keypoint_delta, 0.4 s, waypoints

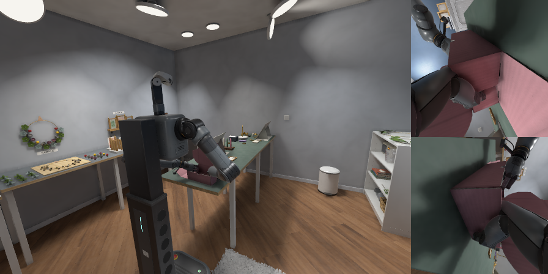R 77 615 1323, 44 69 57, -80 3 59, 7, tips 17 34 123, 25 58 123, 6 58 123, -14 58 120. L -111 597 1447, 55 43 72, -79 -1 61, 0, tips 19 -40 123, 24 -54 125, 6 -51 125, -14 -43 57. Base. Camera 649, -1 20 98, 100 4 0

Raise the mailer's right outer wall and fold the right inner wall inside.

R498519490519484502499487515t500492500i501509501m500507500r499508500 L501503500501497500501497500t503472486i499515492m500515491r500500500 B500500500
